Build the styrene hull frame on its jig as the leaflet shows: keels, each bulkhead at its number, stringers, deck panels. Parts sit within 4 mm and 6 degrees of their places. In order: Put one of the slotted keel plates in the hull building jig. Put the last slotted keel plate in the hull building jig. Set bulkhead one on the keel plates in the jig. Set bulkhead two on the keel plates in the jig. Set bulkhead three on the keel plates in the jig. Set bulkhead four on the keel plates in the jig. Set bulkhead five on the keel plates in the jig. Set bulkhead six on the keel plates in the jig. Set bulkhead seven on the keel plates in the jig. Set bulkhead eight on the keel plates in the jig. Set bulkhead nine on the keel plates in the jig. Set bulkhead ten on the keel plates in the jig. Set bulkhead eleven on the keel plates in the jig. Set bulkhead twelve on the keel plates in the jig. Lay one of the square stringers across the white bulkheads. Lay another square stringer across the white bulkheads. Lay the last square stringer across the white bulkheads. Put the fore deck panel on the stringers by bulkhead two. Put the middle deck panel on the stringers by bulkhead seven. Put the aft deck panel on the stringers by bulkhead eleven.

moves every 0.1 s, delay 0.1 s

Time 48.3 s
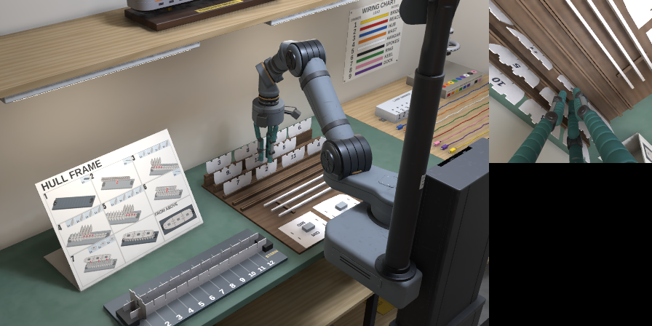C531 R521757677500600500566500425018e542652631

R500510499
R500514500
R500515500
R500513500
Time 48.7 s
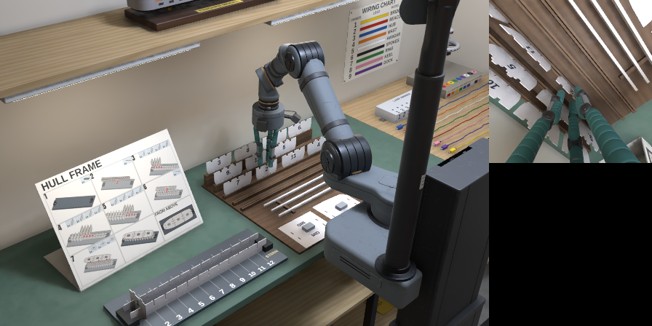C531 R521762677500600500566500425025e541654633

R500509500e496508499
Re497505498
hold
hold
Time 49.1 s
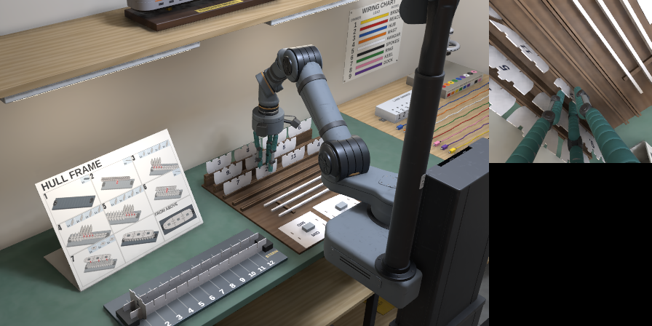C531 R521765677500600500566500425025e540656632

hold
hold
R499500500500500500475
hold
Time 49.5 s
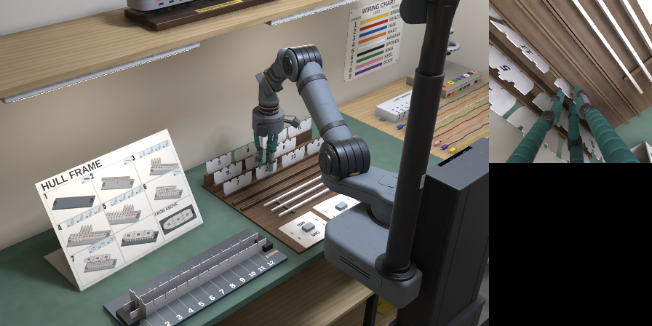C531 R521765677500600500566500425024e540656632

hold
hold
hold
hold
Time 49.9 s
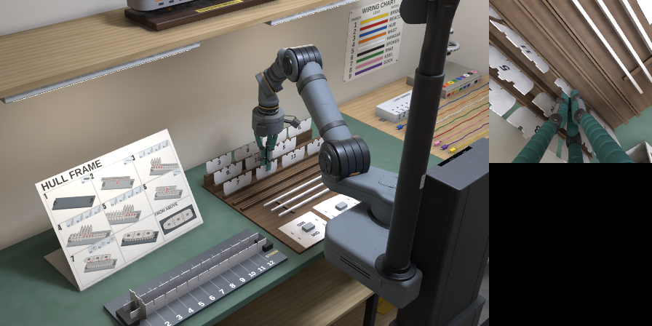C531 R521765677500600500566500425006e540656633

hold
hold
R500499501501500500500
R500491501
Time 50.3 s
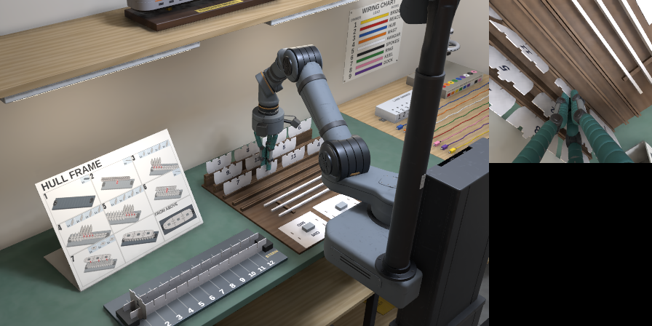C531 R521765677500600500566500425006e540656632

R500483500
R503481496
R508484489
R516490477
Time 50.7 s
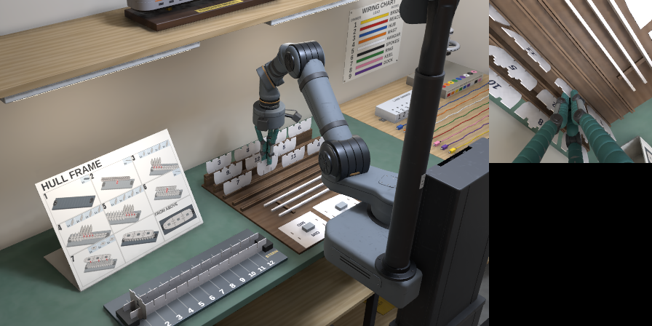C531 R523757674500600501566501425005e542651629

R521494465499498499500
R514496454499494499500
R502497447499490499500
R492498444499487499500
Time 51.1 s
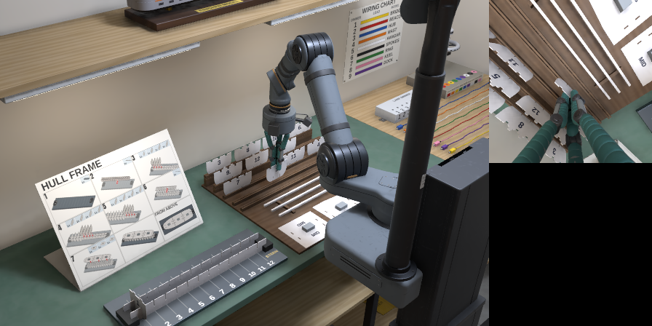C531 R527755653499600501574501432005e544641616

R486498445499485499500
R484497447499483499500
R482497447499483499500
R478497448499483499500
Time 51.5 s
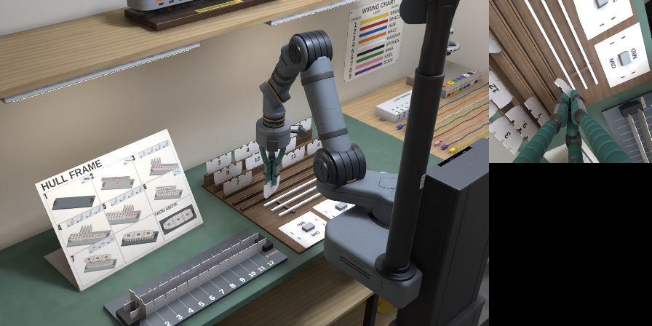C531 R521754633500600500586500450005e540635600

R475497449499483500500
R473498450499483500500
R472498452499483500500
R470497452499483500500
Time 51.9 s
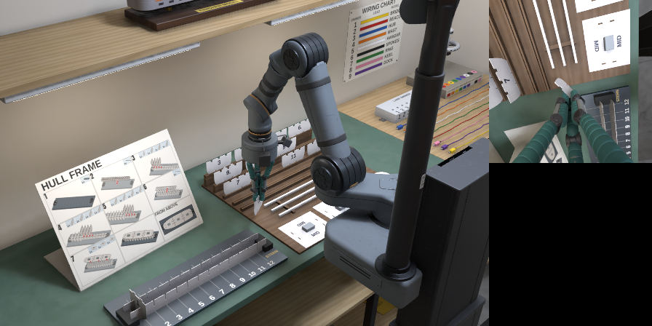C531 R508753609501600500597499477005e535632585

R468497453499484500500
R467497454500483500500
R466498455500483500500e484504470
R465498456499483501500e484505472
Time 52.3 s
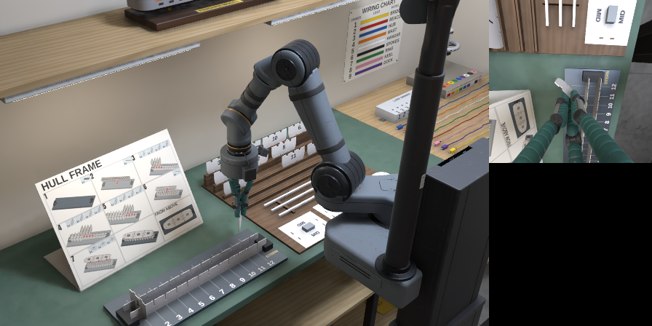C531 R494752589502600501600498502005e529633572

R466498456499484500500
R465498457499484500500
R465498457499483501500
R465498456499483501500
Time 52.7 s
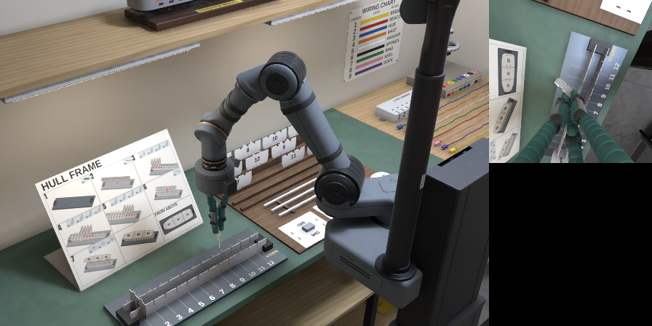C531 R479751570502600501596498527005e521636561

R465498456500483501500
R464498456500483501500
R465498457500483500500
R465498457499484500500
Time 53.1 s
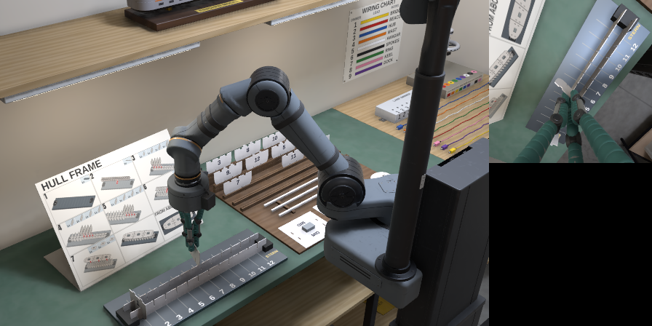C531 R464750551502600502586497551005e512642550

R465499457499484501500
R467499460499487501500
R470499464500491501500
R475501470499495501500
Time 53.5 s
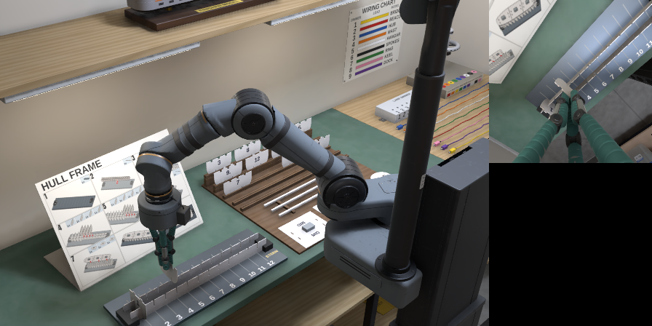C531 R450750534502600502576497565005e504651541

R480503476
R486505484
R491506489500500501500
R495504495
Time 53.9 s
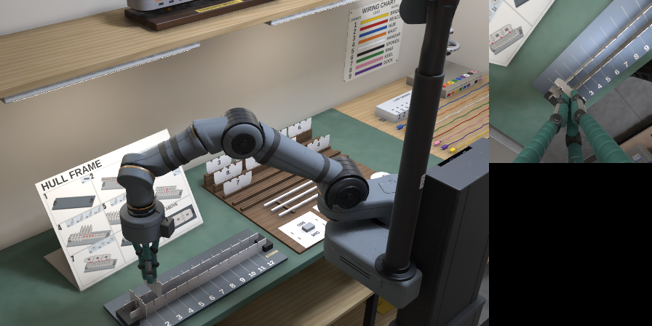C531 R445752528502600501576498565005e499658537

hold
R500500500
hold
hold
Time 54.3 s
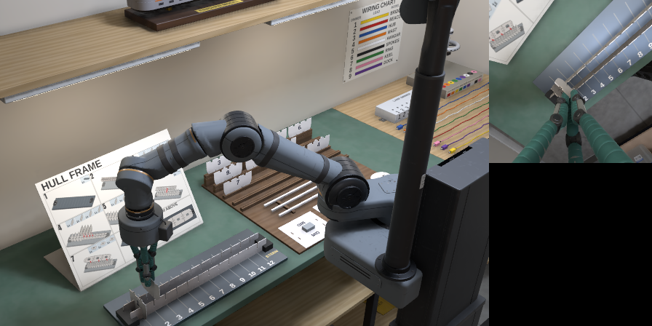C531 R445752527501600501576498565005e499659536

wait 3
R499502500500499499500
R498504500
R499506500
R500506500
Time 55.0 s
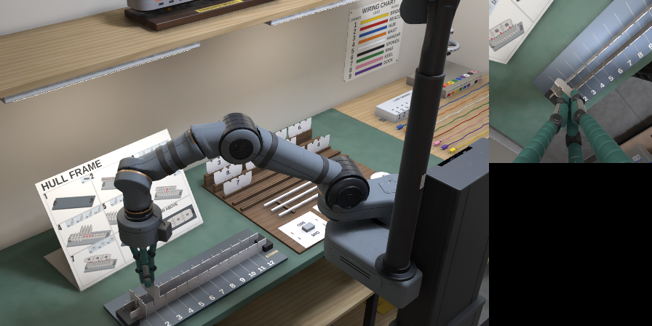C531 R444754527502600501575497566005e498660536

R500508500
R500509500
R500510501
R500510501
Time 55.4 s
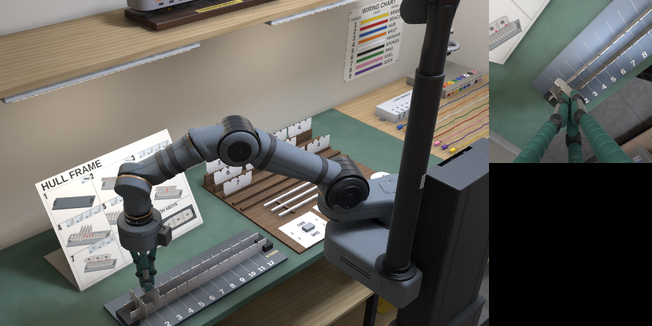C531 R444757527502600501575497566005e497662536

R500510500
R500510500
R500510500
R500509500
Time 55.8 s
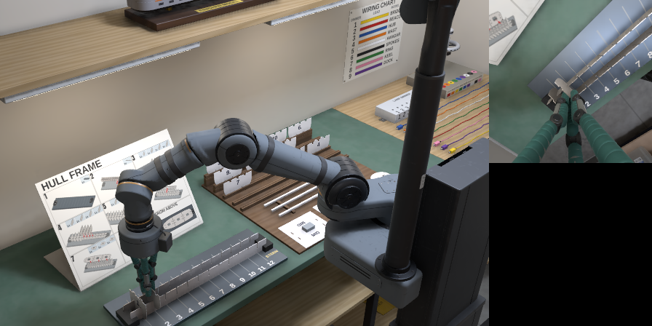C531 R444761527502600501575497566005e496664536

R499506500
R500504500
R500502500
R500501500
